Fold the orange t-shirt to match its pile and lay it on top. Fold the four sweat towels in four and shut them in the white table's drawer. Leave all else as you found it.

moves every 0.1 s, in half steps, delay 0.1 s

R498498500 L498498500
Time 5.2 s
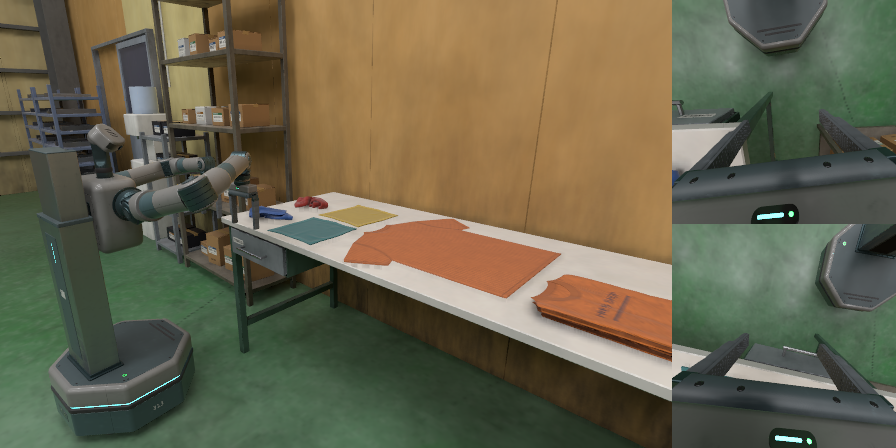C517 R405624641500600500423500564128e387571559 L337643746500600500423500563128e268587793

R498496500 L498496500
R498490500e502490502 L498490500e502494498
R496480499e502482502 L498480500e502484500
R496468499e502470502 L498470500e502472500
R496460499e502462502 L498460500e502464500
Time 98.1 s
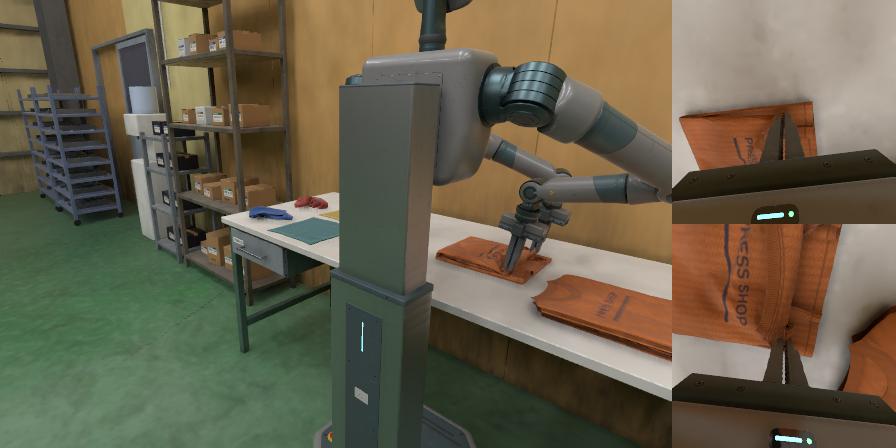C517 R638633544488598513569517430005e698545472 L678632584488598513569518430005e610531593

hold
hold
hold
L497498500
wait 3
R497498500500500500525 L497498500500500500525
hold
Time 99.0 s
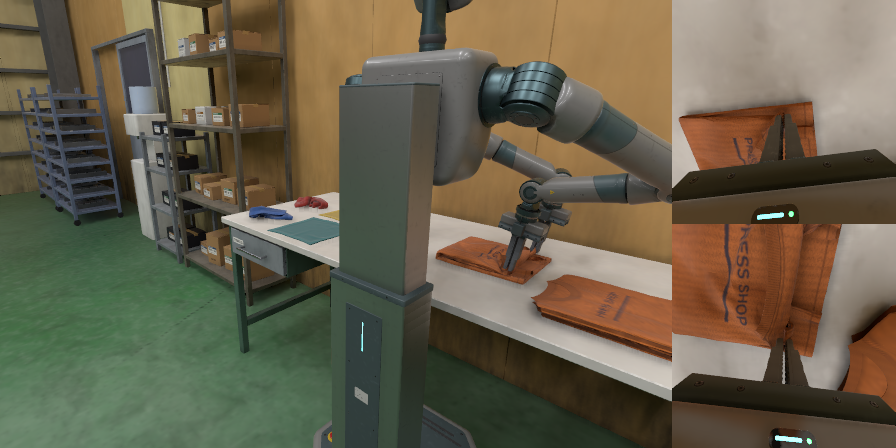C517 R638633544488598513569517430005e698545472 L678632584488598513569518430005e610531593

hold
hold
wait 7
R501474496 L499472496
R503450494500500500509 L500448494499500499509
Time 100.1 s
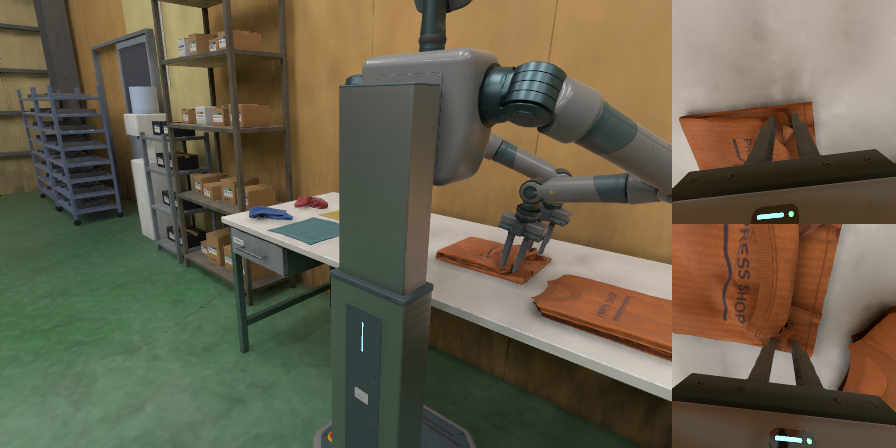C517 R638632544488598513569517430030e698545472 L678632584488598513569518430030e610531593

R492428506497500497500 L490426507497500497500
R473424524496500496507 L473422524496500496508e479440575
R452434545493500493500e496486600 L453432547493500493500e458440599
R438450562491500492506e481494627 L438448562490500493505
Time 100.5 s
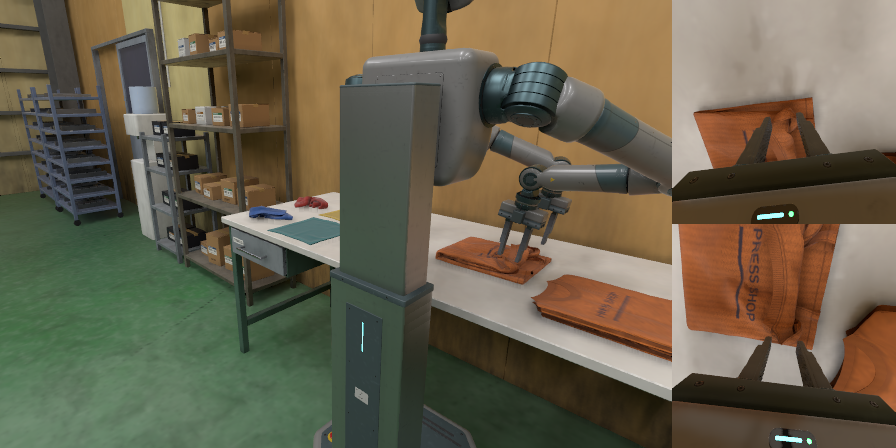C517 R636621546489599512569516429046e699542475 L676621585490599512569516429046e609524600

R430468571490500490500e468504640 L428468570489500492500
R425482572490500490503e455512639 L425480572490500493504
R425492572491500492500e447514633 L424492574490500493500
R424498571493500493503 L425498575491500494500
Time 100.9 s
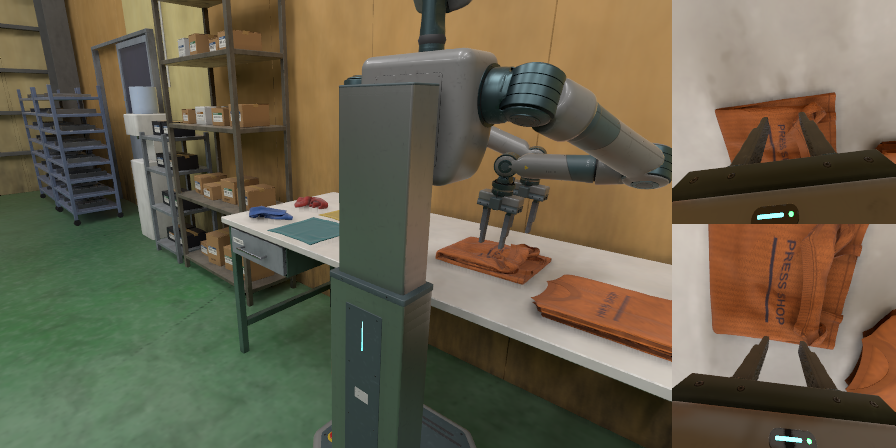C517 R625616558494600506570508429055e695542497 L665616597495600506569508428055e597516620

R422504570493500493500 L425504578491500494500
R422506570494500494500 L427506577493500496504
R422508570496500496500 L427510579493500496500
R424512568496500496500 L427512577496500496500e422502555
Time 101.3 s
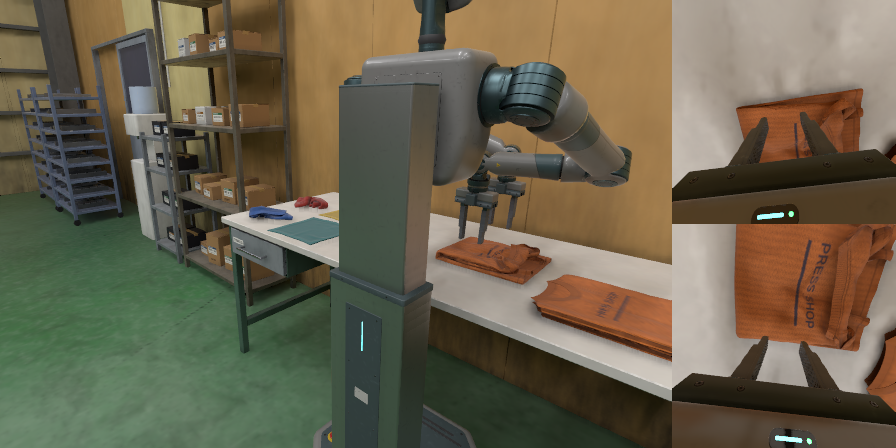C517 R611617572498600501570502428058e680546522 L651617612499600501570502428059e579515638

R425516570 L427516577497500497500
R431520567500500497500 L428518572
R442524555 L437526564
R455526543e452510540 L451528547
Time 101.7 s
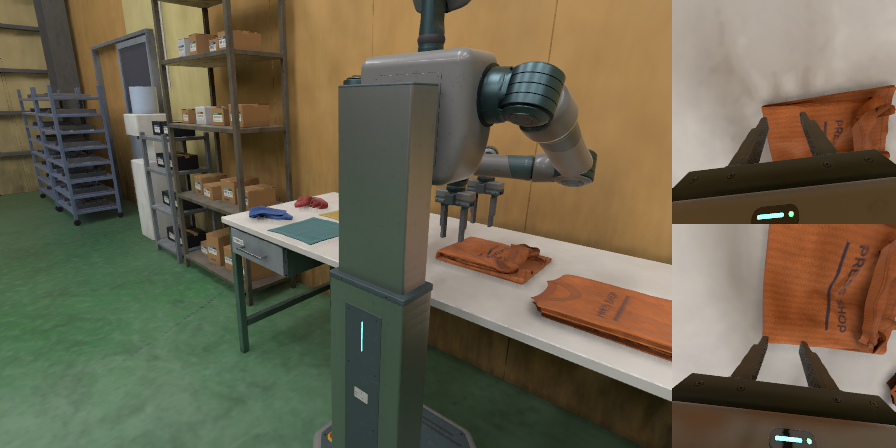C517 R599621583500600499570500428058e668548535 L639620625500600500570500428059e566515646

R473520524 L470520527
hold
L496500501
L500498497
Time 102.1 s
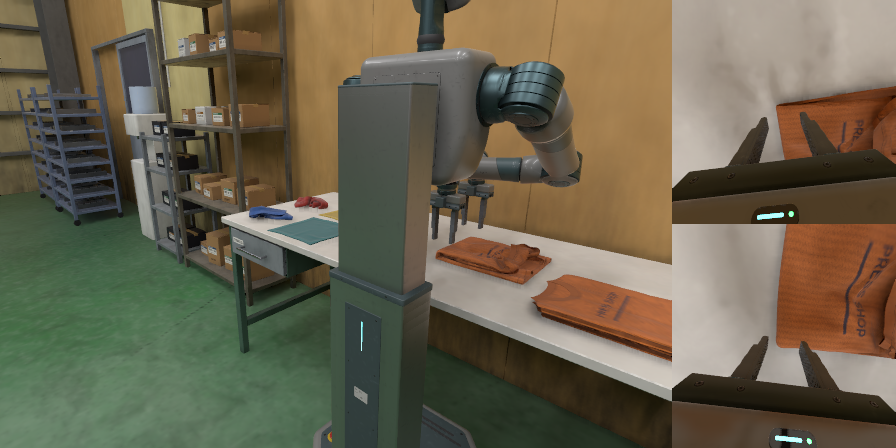C517 R595623587500600500570500428058e664549538 L636623629500600500570500428059e562517647

hold
hold
hold
hold
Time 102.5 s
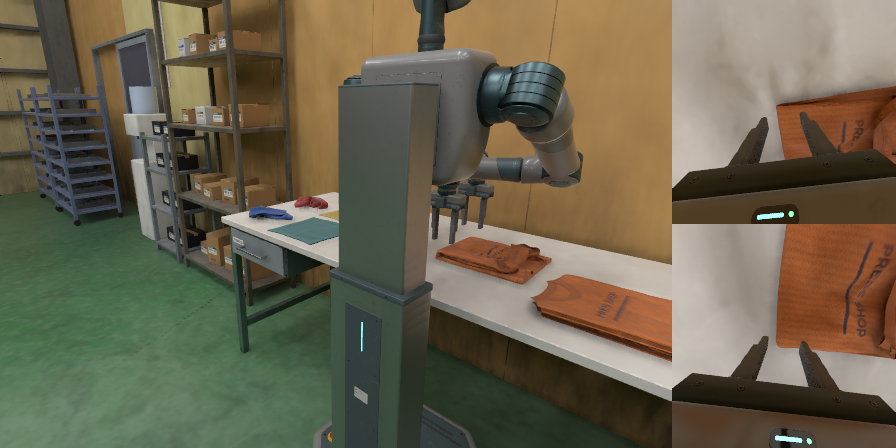C517 R595623587500600500570500428058e664549538 L636623629500600500570500428059e562517647

R501498496 L503498494
hold
R503498497
hold
hold
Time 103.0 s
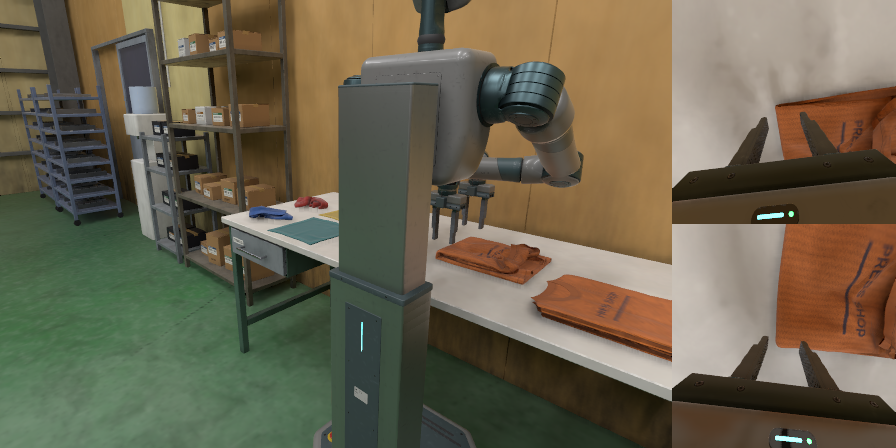C517 R596623587500600500570500428058e664549537 L636623629500600500570500428059e563517647

R500498497
L500498497
R500502497 L500502497
R497512497 L500512497
R497524497 L497524497500500500497
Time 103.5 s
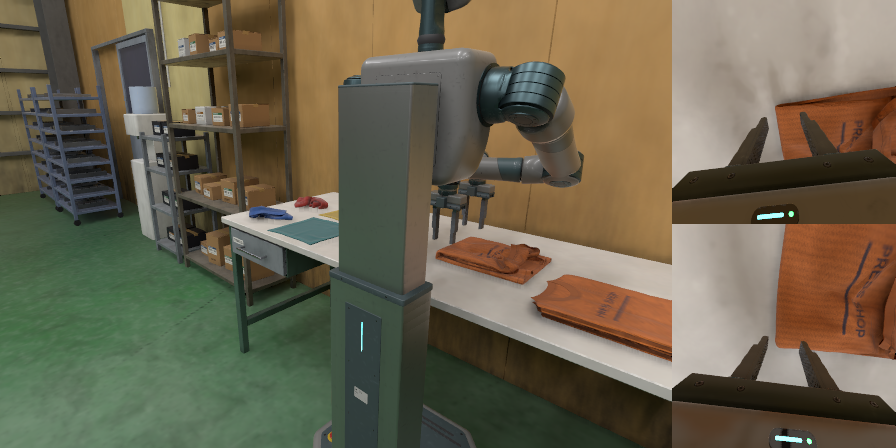C517 R596624587500600500570500428058e664549537 L636624629500600500570500428059e563517647

R496534499 L497534497
R497540500500500500497 L497540497
R496544499 L499542499
R496542499 L497542497e511526489
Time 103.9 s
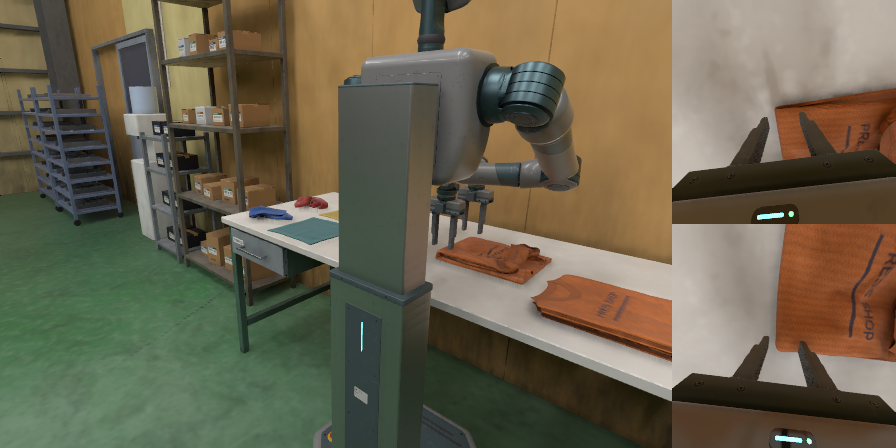C517 R595630587500600500570500428055e663552537 L636630629500600499570500428056e563521646

R497536497 L497536497
R497526497 L499526496501500499497
hold
hold
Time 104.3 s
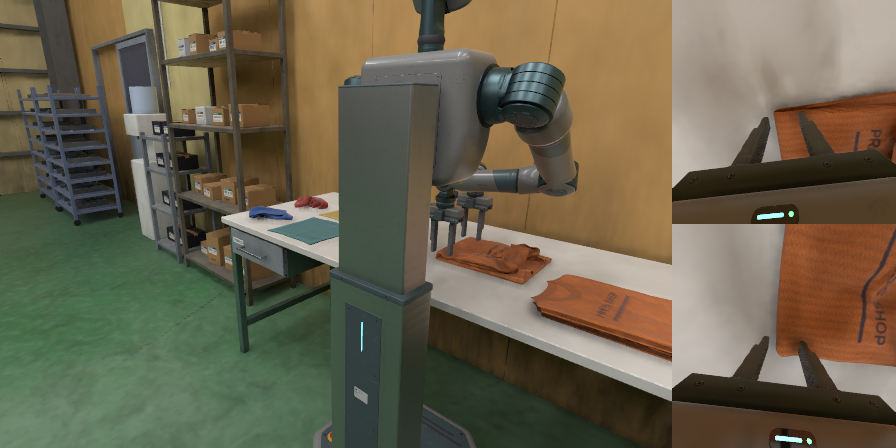C517 R595636587500600500570500428055e661555536 L636636629500600500570500428053e564524645

R500500497
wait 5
R500500497 L499500499
R500504497 L499504499
R500510497 L499508499
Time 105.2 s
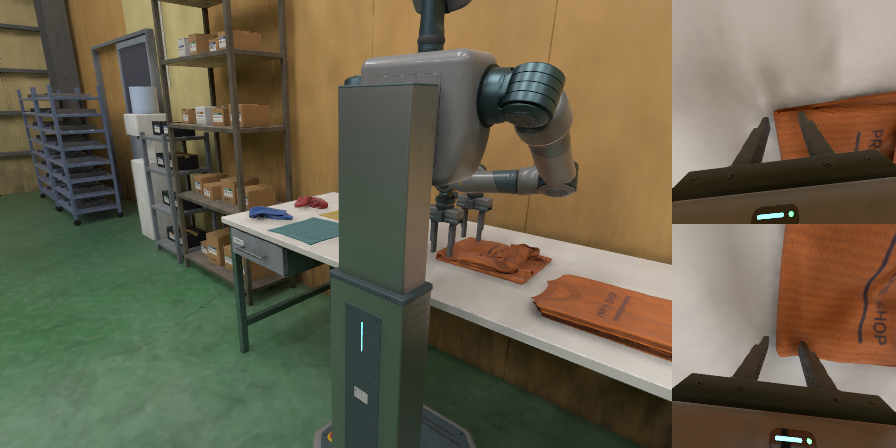C517 R595636587500600500570500428055e661556536 L635636628500600500570500428053e564525645

R500510497
L500500497
L500498497
R500502500 L500500497
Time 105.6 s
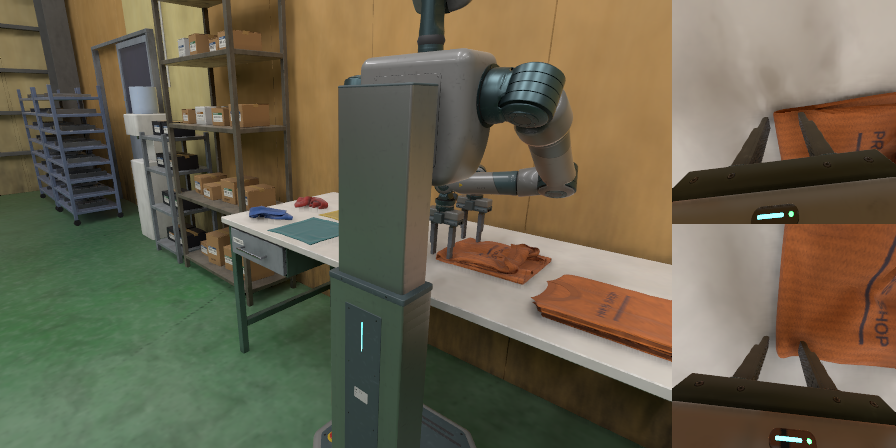C517 R595638587500600500570500428055e661557535 L635637629500600500570500428053e564526644

L500502497
L500504497
R500502497
R500504497500500500493 L500502497500500500495
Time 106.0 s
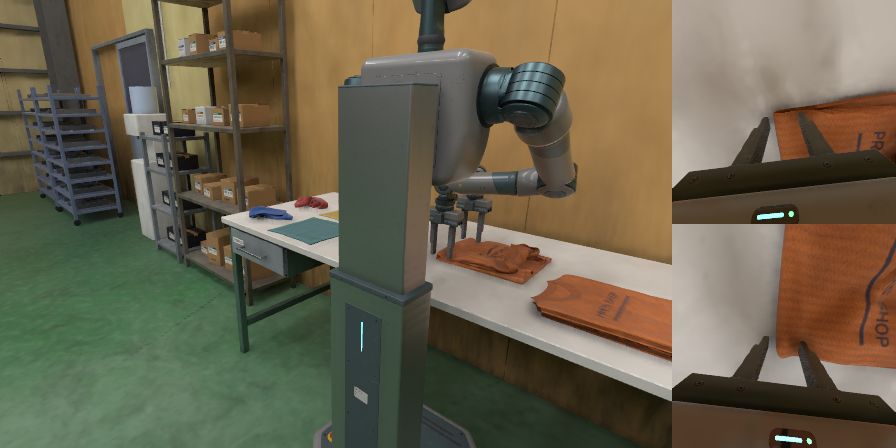C517 R595638587500600500570500428055e660557535 L635638628500600500570500428053e564526644

R501504496 L501502496
R503502494500500500489 L503502494500500500494
R504502493 L504502493
R506502491500500500492 L504502493501500501492
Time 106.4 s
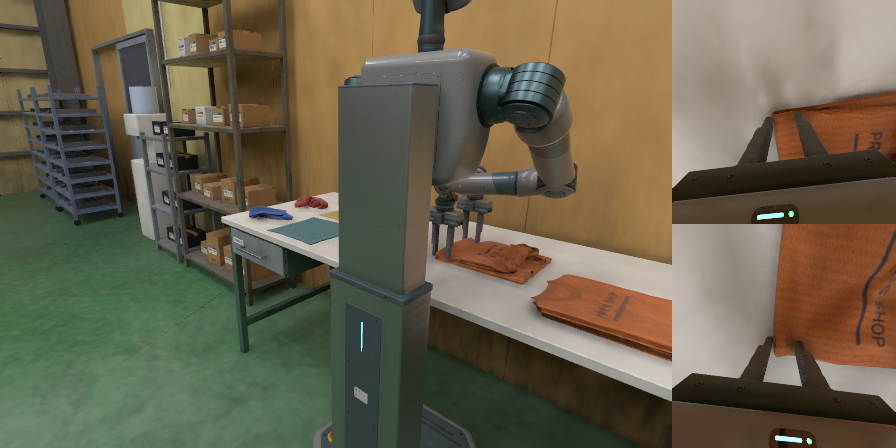C517 R595638586500600499570499428042e661557535 L636638628501600500570499428042e565526644

R506502491 L504502493
R506504491501500501495 L504504493501500501495
R506504491 L506504491
R506504491501500501494 L506504491500500500494
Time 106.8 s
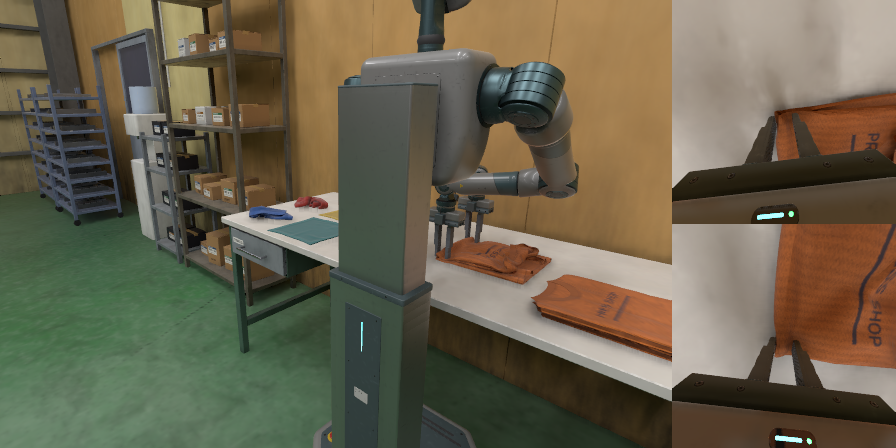C517 R596638585501600499570499428030e661557535 L637638627500600500570500428030e566527643

R506502491 L506502491
R506504491500500500493 L506504491500500500494
R507504490 L506504491
R506504491500500500494 L506504491500500500492
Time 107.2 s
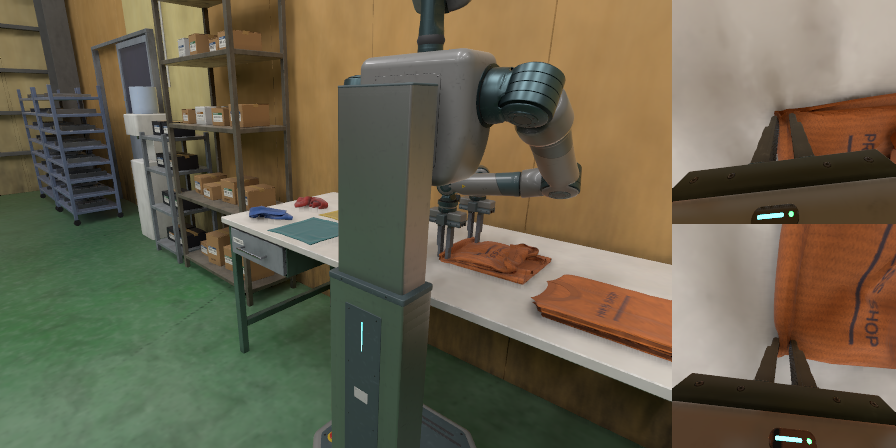C517 R597638584500600500570500428019e663557533 L638638626500600500570500428020e567527642

R507504490 L504504490
R507504490500502500492 L504504490500500500495
R507504490499502501493 L504504490
R507504490499500501495 L506504491501500501495
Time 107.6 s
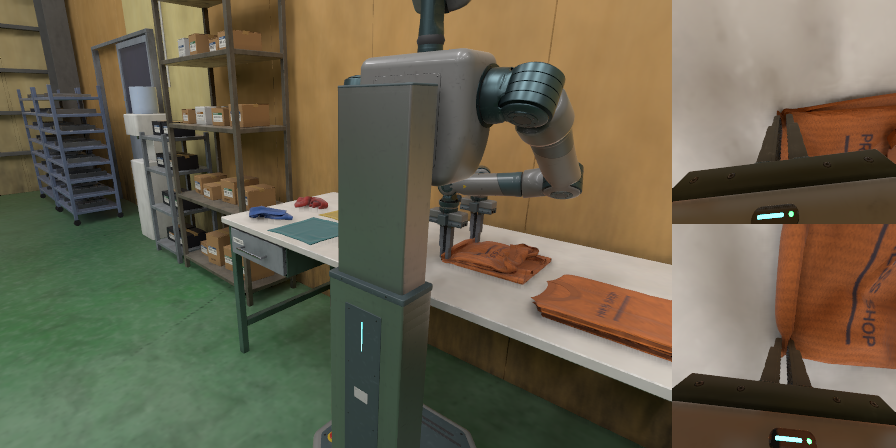C517 R598638584501600500570500428010e663557533 L639638625500600500570499428010e567527642

R506504491499500501495 L506504491501500501495
R504504490500500500500 L504504493
hold
hold
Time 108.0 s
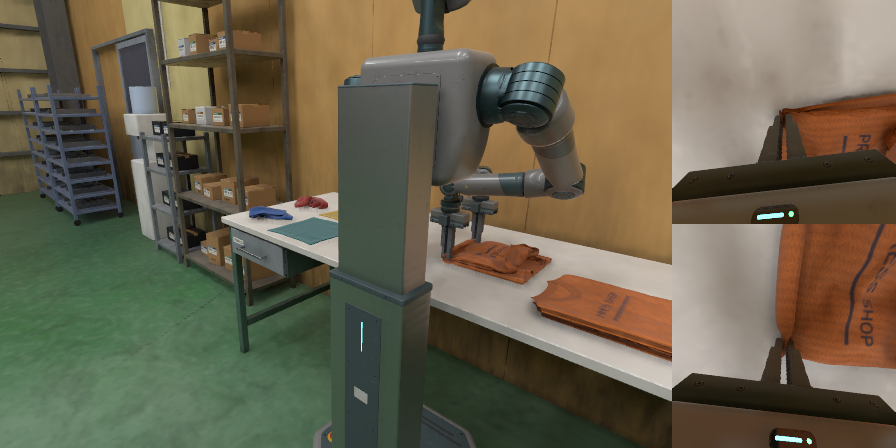C517 R599638583500600500569500428008e664557532 L640638624500600500570500428008e569527641

hold
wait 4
R500498494 L500498497
R501490496 L501490496
R504478493 L503478494
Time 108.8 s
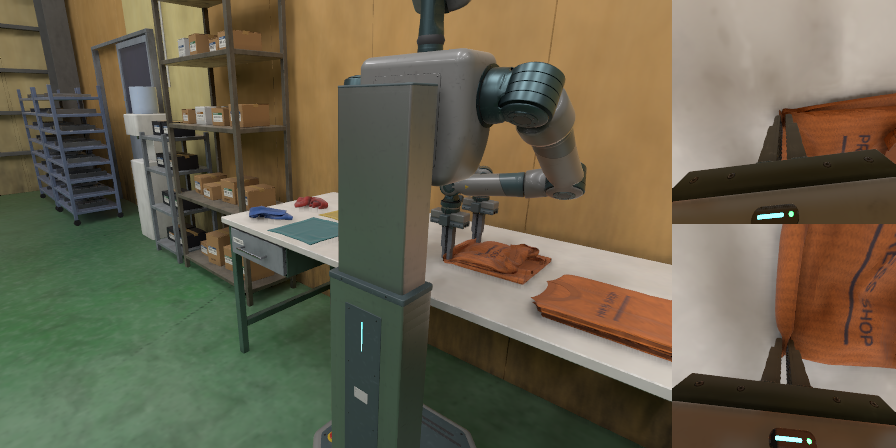C517 R599638583501600500569500428008e665557531 L640638624500600500570500428008e569527641

R506466491 L506466491
R508450486 L510450487
R513440482 L513438482
R517432477 L515430479
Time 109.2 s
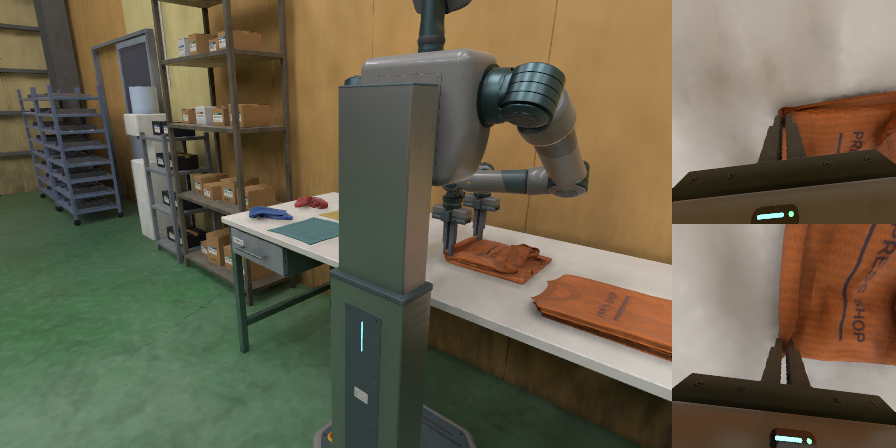C517 R600633582500600500569500428008e667555531 L641634623500600500570500428007e569525642

R520430477 L518428476e514460500
R520430477 L520428477e520460497
R520430477 L520430477e517458497
R518430479 L521430476e518460496
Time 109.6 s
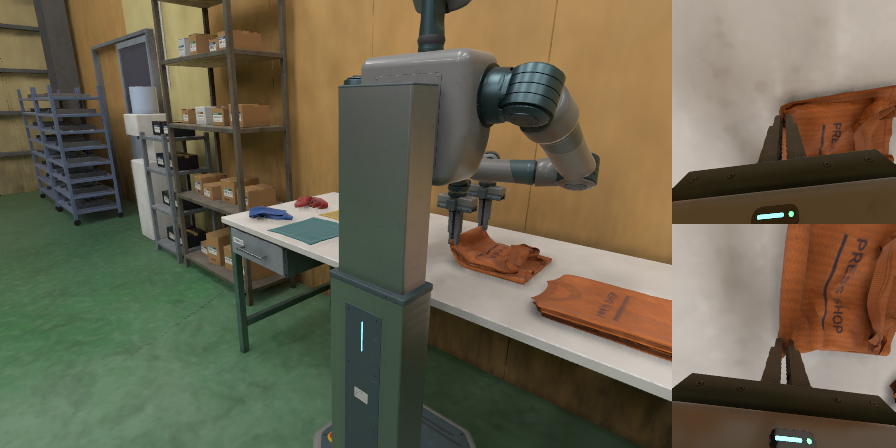C517 R603622578500600500569500428008e672549530 L644622620500600500570500428007e570518643

R518430479 L521430476
R518430479 L520430474
R518430479 L520430477
R518430479e528454494 L518430476
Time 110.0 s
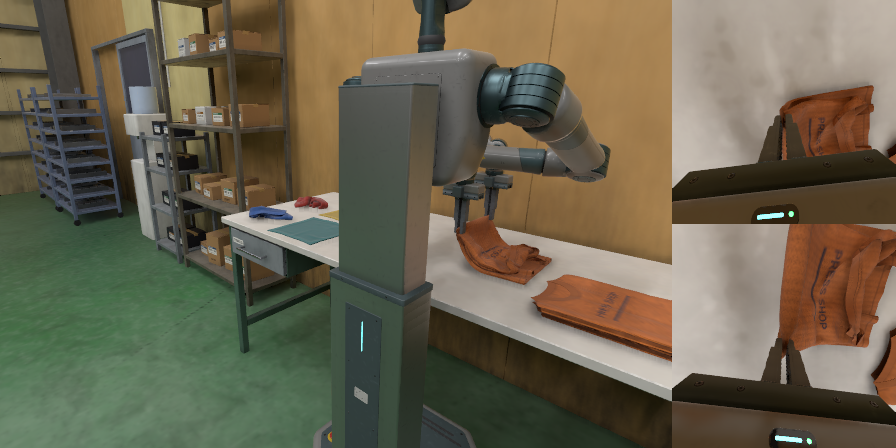C517 R606610575500600500569500428008e677543529 L647610616500600500570500428007e573510642

R518432479 L521430476
R518430479 L521430476
R517430477 L521430476
R518430479 L518430479e520462489
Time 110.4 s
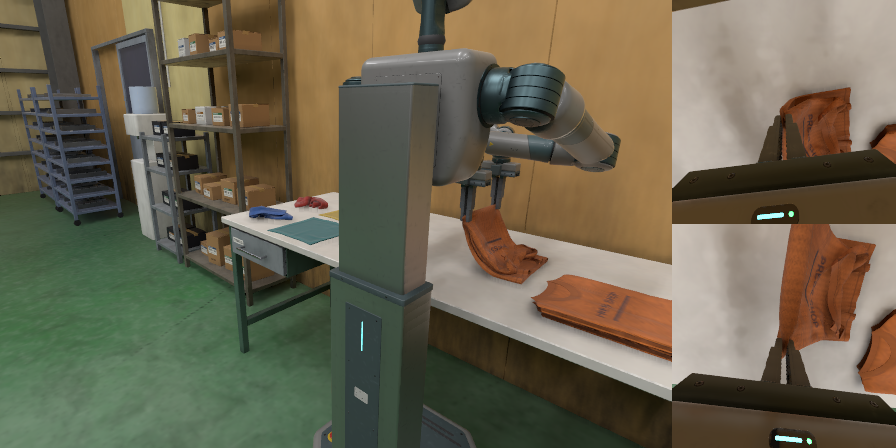C517 R610599572500600500569500428008e681535528 L651599613500600500570500428007e576504641

R517430480e514472491 L518428479e517458489
R517430480e524454490 L517428477e517458489
R517430477 L517428477e516462487
R518428479e527430490 L517428477e517464483
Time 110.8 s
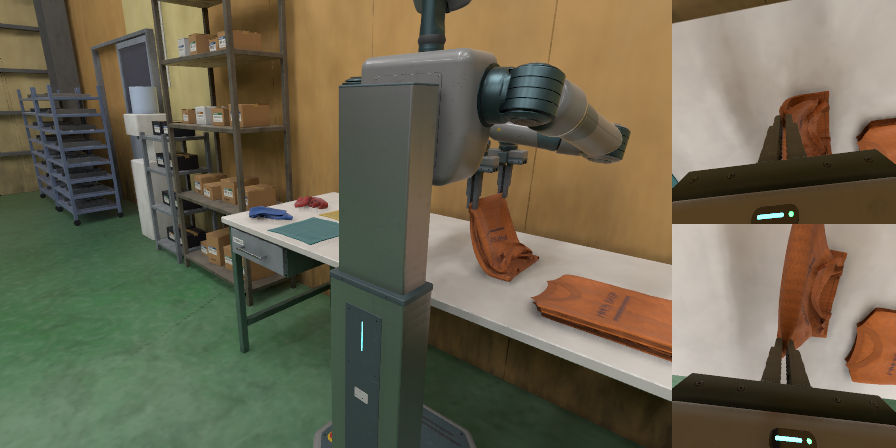C517 R613587568500600500569500428008e685529526 L655587609500600500570500428007e578497639

R518430479e528416489 L518428479e514464486
R517428480e527416487 L517428480e516466484
R517428480e524426484 L517428480e516466484
R514428480 L515428482e517468483
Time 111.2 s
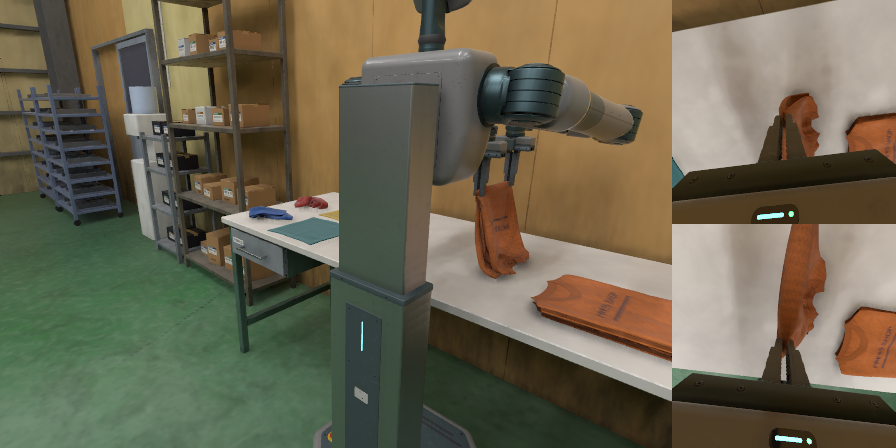C517 R617573565500600500569500428008e690513524 L658573605500600500570500428007e581488637

R514428480 L514428480e514464483
R513428482 L513428482e510464484
R513426484 L511426483e511462483
R511426486 L511424486
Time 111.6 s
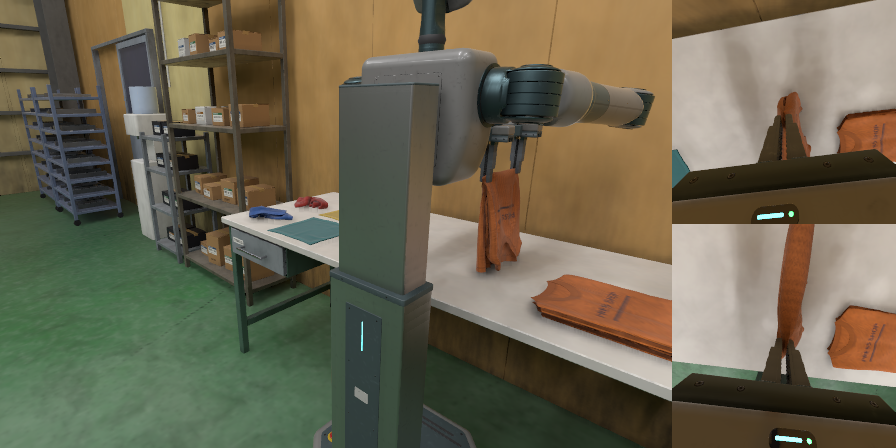C517 R619563562500600500569500428008e692506522 L661563603500600500570500428007e583483635

R510426487 L508424489
R508424489e508420480 L507424490
R507426490e508414477 L504426490
R504432493e507426479 L504434490
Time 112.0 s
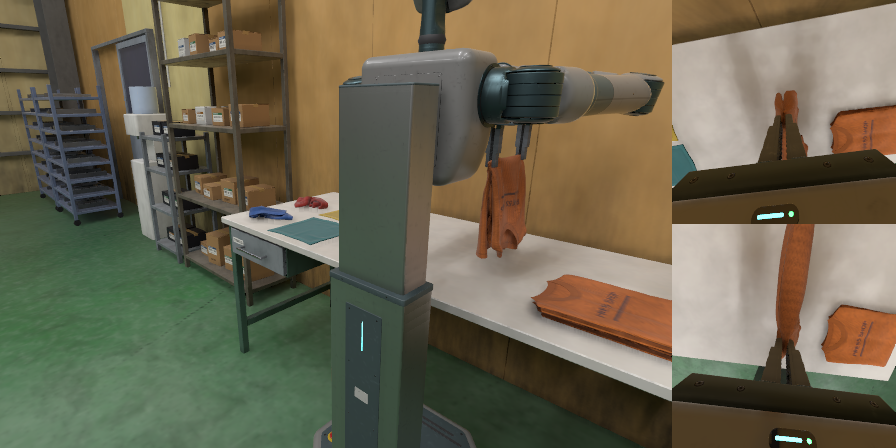C517 R622551560500600500569500428008e694496520 L663550601500600500570500428007e584477632

R500446494e503454486 L501446493
R499466496 L501466496
hold
R499494499
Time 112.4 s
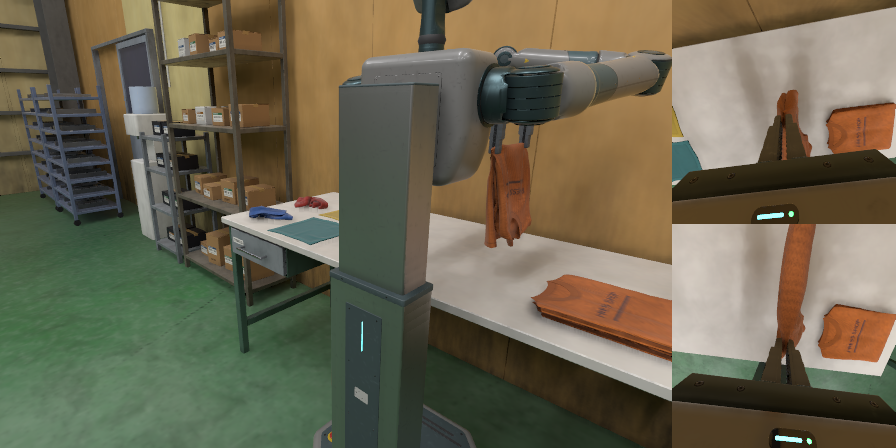C517 R622540559500600500569500428008e694484518 L664541599500600500570500428007e584471630

hold
hold
hold
hold
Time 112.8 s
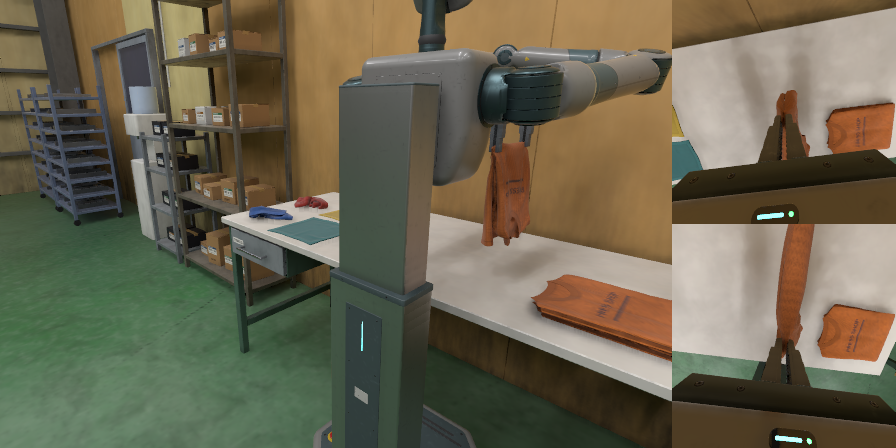C517 R623540559500600500569500428008e694484518 L664540600500600500570500428007e584471630

L496496499
R496500499 L494496500
hold
hold
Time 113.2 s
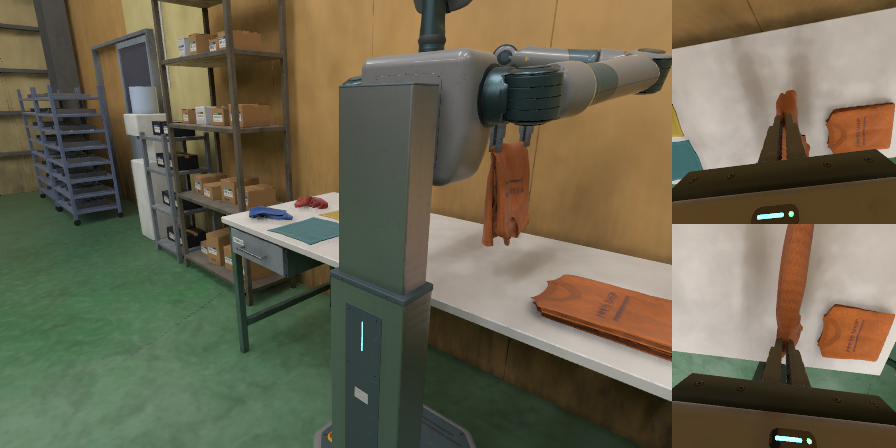C517 R622540559500600500569500428008e694484518 L664540600500600500570500428007e584471630

R496498499
hold
hold
hold
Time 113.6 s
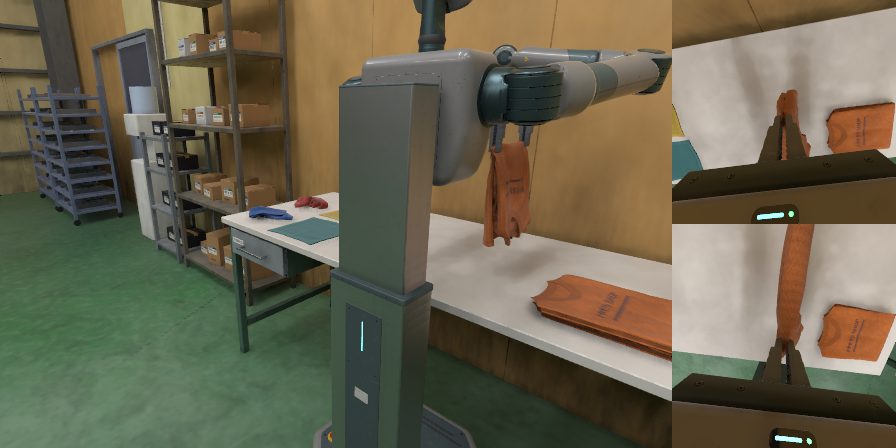C517 R622540559500600500569500428008e694484518 L663540600500600500570500428007e584471630

hold
hold
hold
R503498494500490500500 L492500503500490500500
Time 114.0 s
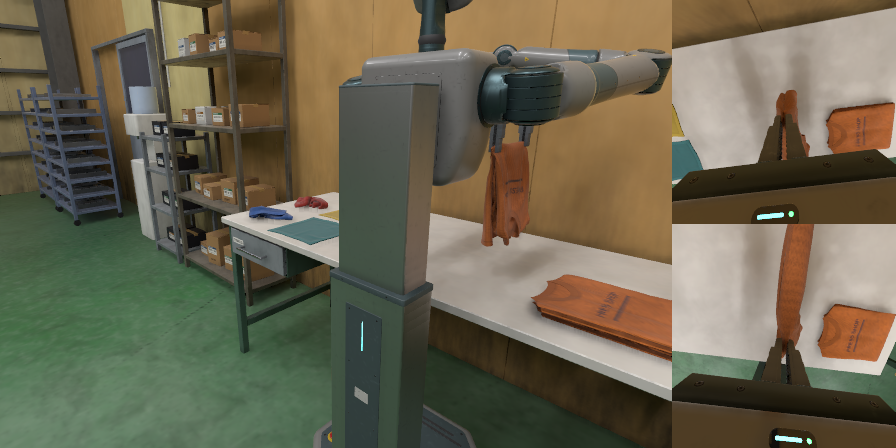C517 R622540559500600500569500428008e694484518 L663540600500600500570500428007e584471630

R508498489500480500500 L484502510499482499500
R517500483500470500500 L476502518499472499500
R523500480500464500500 L469500523500466500500e472494520
R527498479500460500500 L460498526500460500500e466490523
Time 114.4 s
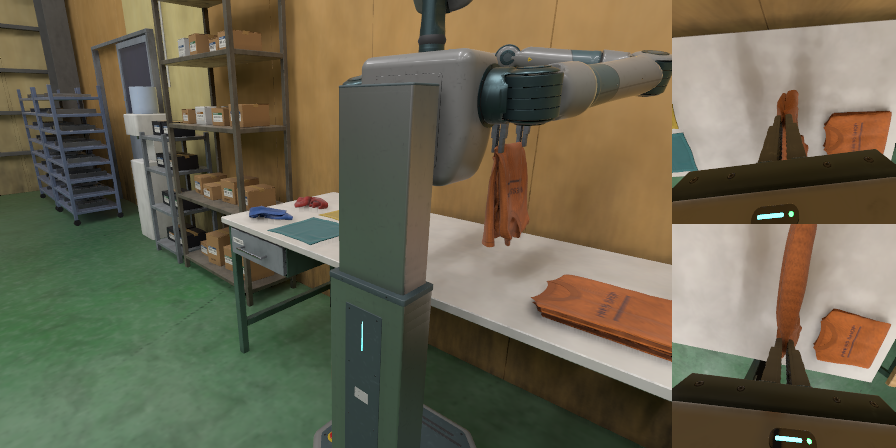C517 R624541557500600500577500437008e695485516 L661541602500600499577499436007e582471632

R530498479500456500500 L456498527500456500500e466488523
R532498482500454500500e522506455 L452498526500454500500
R534498486500454500500e520492452 L449498526500452500500
R534498491500454500500e517488455 L446498526501452501500
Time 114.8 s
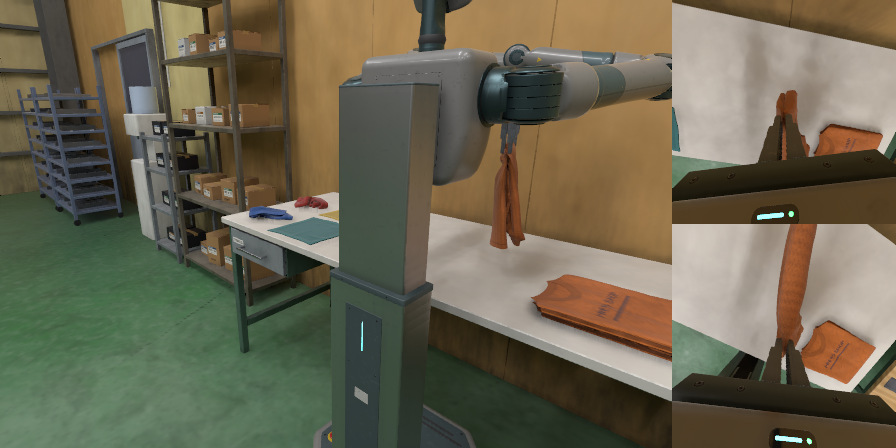C517 R630541554500600500591500458008e699488510 L654541606500600500591499458007e575469636

R534498494500454500500 L445498521501454501500
R533496501500454500500 L443496520501454501500
R533498504500454500500 L442498519500454500500
R533498510500452500500 L439498519500452500500
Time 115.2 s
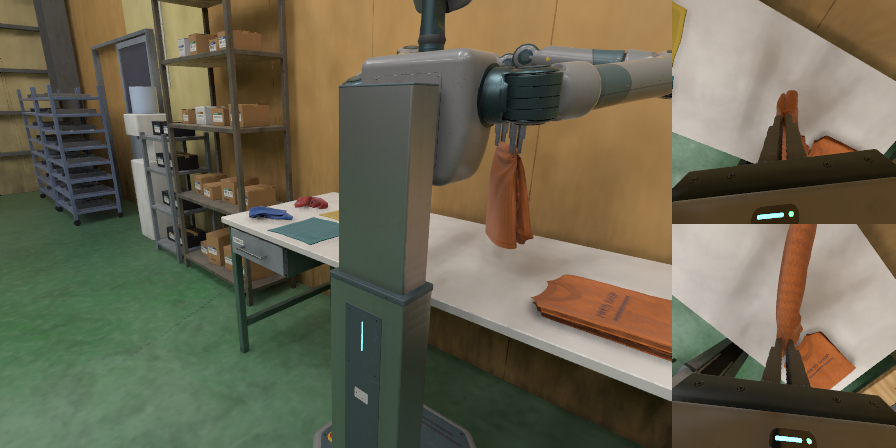C517 R636541554499600500599501484008e701487503 L645541610500600500599500484007e567467641

R533498513501452499500 L438498517500454500500
R530498518503452500500e507506482 L438498514501454501500
R528498523503454500500e504488482 L438498512501454501500e453486516
R528498528503454500500e503488489 L435498509501454501500e453484513
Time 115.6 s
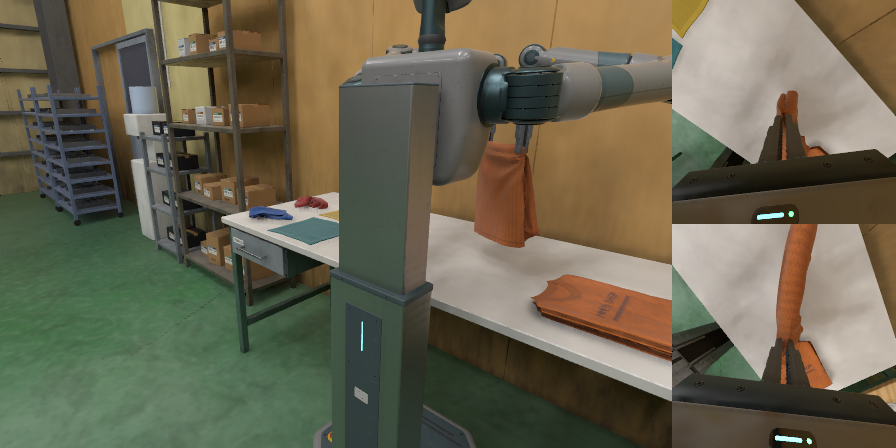C517 R642541556499600501599501512008e703490500 L635541613500600501599500512007e558465645

R527498530503454500500e500498497 L435498509501452501500e452484511
R524498535503454500500 L435498506501452501500
R521498541503454500500 L435498506503454503500
R520498545503452500500 L436498504503454503500
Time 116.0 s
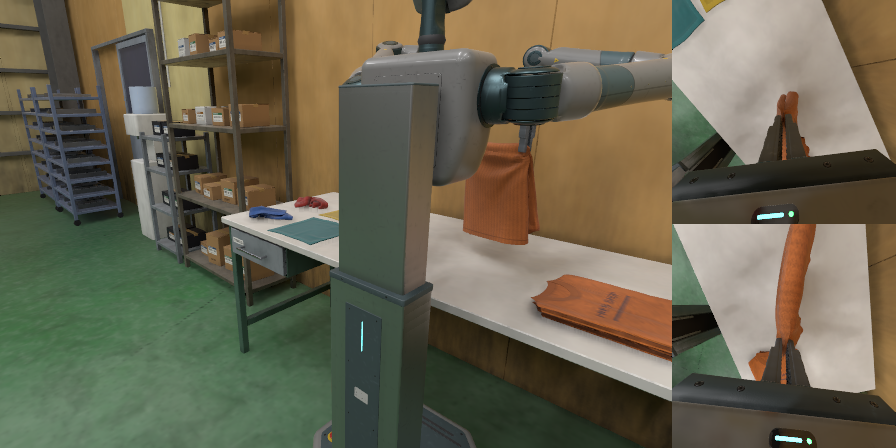C517 R647541562498600502592501538008e703488498 L624541615500600502592500539007e549462647

R517498548503452500500 L436498502503454503500
R513498552504452501500 L438498500503454503500
R510498558504454501500 L438498497503454503500
R507498561506454500500 L439498496504454501500e460484503
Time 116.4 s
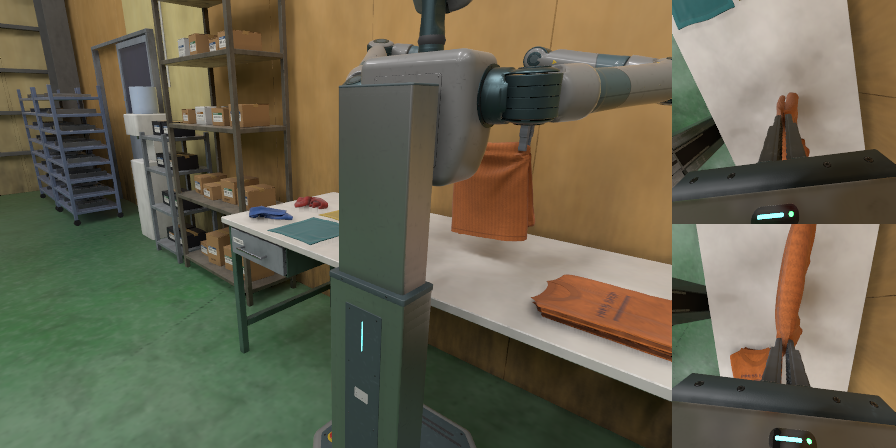C517 R650541571497600502578501562008e702491502 L614541616498600503578500562007e540460649

R506498565506454500500 L441496497504452501500e462482502
R500498568507452501500 L442498496504452501500e463482500
R497498571507454501500 L442498496506454503500
R495498574507454501500 L443498495506454503500
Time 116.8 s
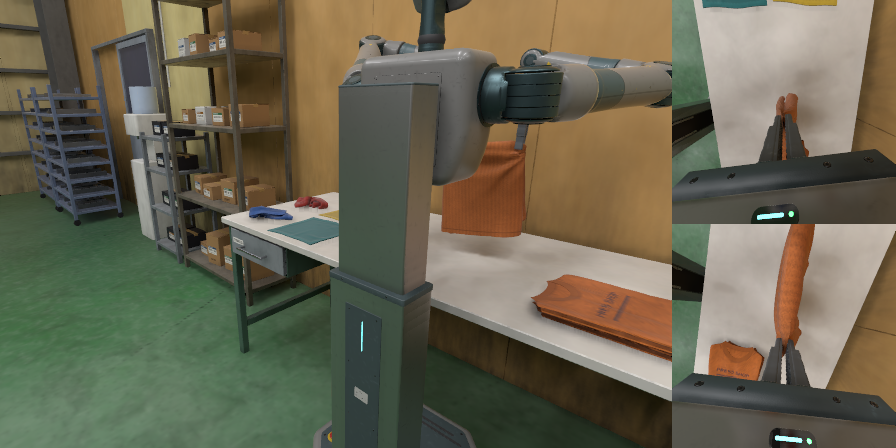C517 R651541582495600504558499581008e699492509 L604541615496600505558498581007e533457649

R492498576508454500500 L446496495507454501500
R486498579510452501500 L449498495507454501500
R483498582510454501500 L450498496508454503500
R478498585510454501500 L453498496508454503500
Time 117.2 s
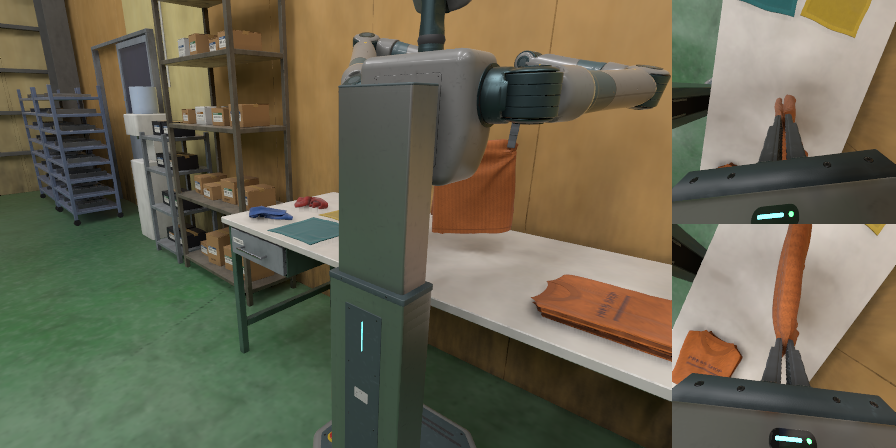C517 R649541596493599507534496594007e695494518 L595541615494600507534495594007e527455649

R473498586511454500500 L455498494508454503500e486482492
R469498588513454501500 L458498494510454501500
R465496589514454500500 L459498496511454503500
R461496591514454500500 L462496499513454501500
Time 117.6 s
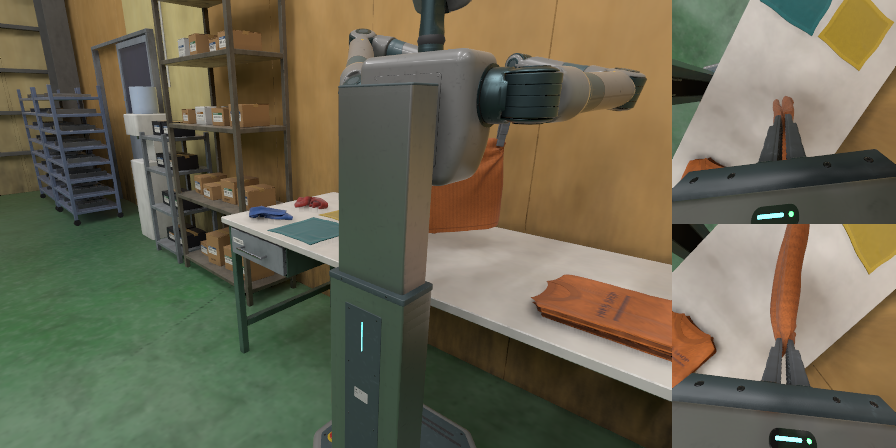C517 R644541613489599510504490599007e687495531 L587541615490599511504489599007e523451647

R458496593516454501500 L463498500514454503500
R454498595516454501500 L465498502514454503500
R449498594517454500500 L466498503514454503500
R445496595518454501500 L470496504516454501500
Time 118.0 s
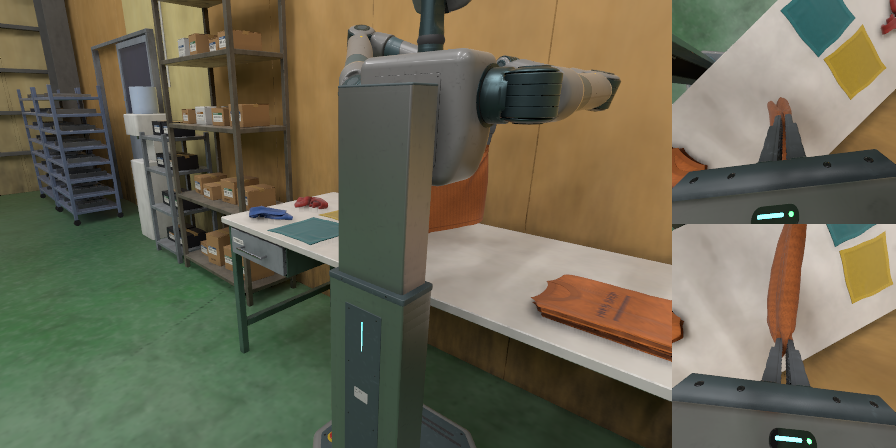C517 R637541630485598515478482596007e677495543 L581541616485598515478481596007e522448646

R441496594520454500500 L473496507517454500500e506480489
R437496595520456500500 L475498509518454501500e510478487
R432498594521456499500 L477498511520456500500
R432496591523458500500 L477498514520458500500
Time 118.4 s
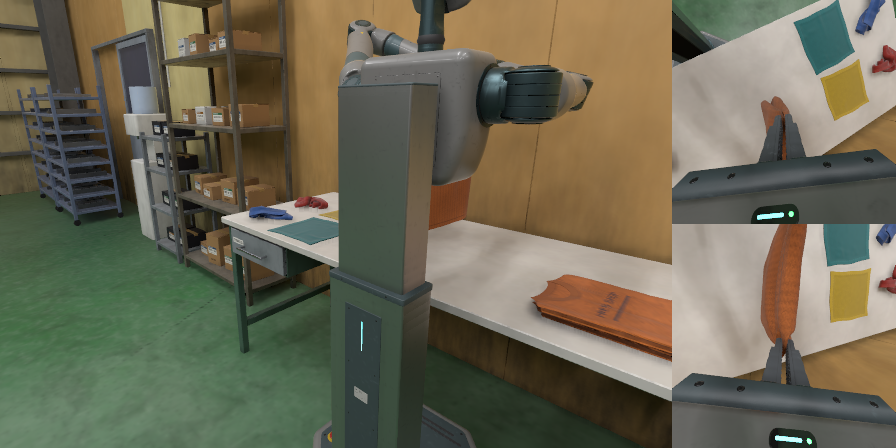C517 R628541644480596519456474586007e668495551 L577541617480596520456473586006e522445644

R434496584523460500500 L482496516520462500500
R442496569520468500500 L484496516517466500500
R452498554516474499500 L489498511514474500500
R472496531511484500500 L493498507508484500500
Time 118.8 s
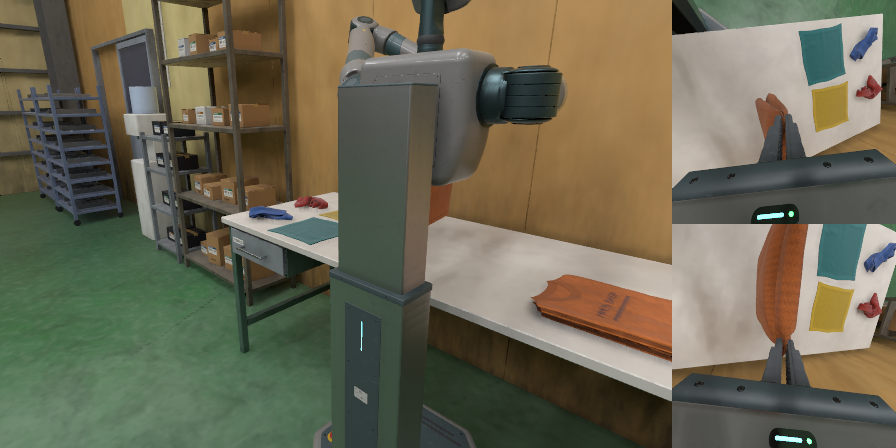C517 R616541660475593525437464569007e652495561 L573541621475593526437464569006e524442642

R487496513
L500496497
hold
hold
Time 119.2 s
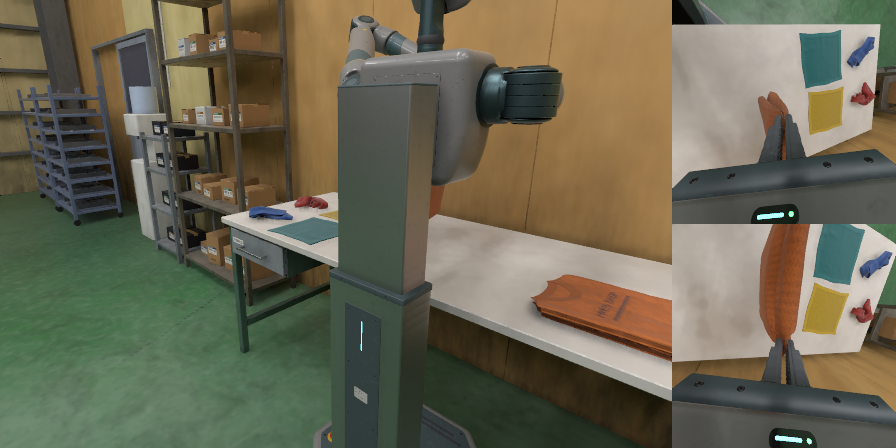C517 R614541662474593527435463566007e650495562 L573541621474593526435463567006e524442642

hold
hold
hold
R500496494 L503498494
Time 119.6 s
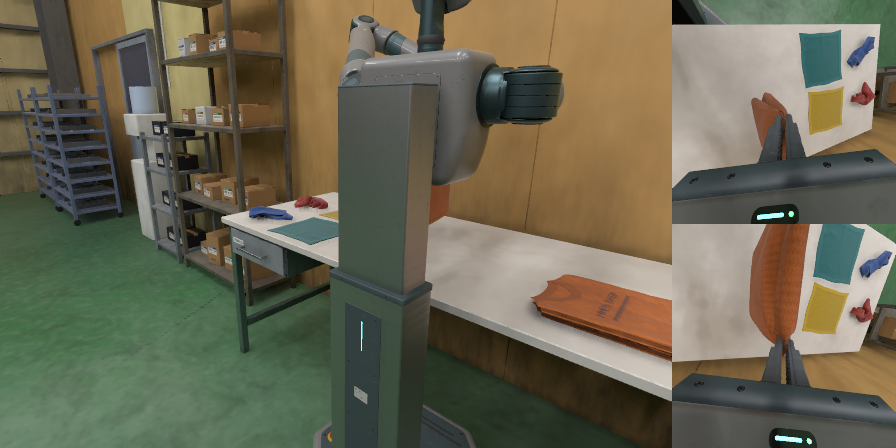C517 R614541662474593527435463566007e650495562 L573541621474593526435463567006e524442642

hold
R503496494
hold
hold
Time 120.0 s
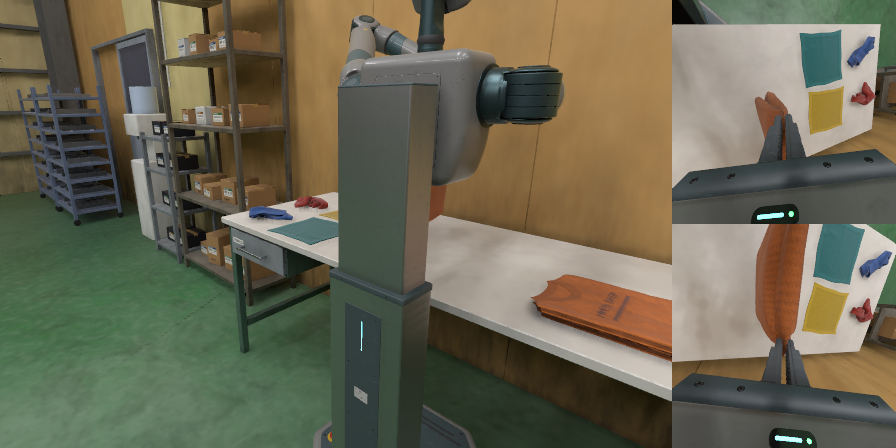C517 R614541662474593527435463566007e650495562 L573541621474593526435463567006e525442642

L499498496
hold
hold
B500499500
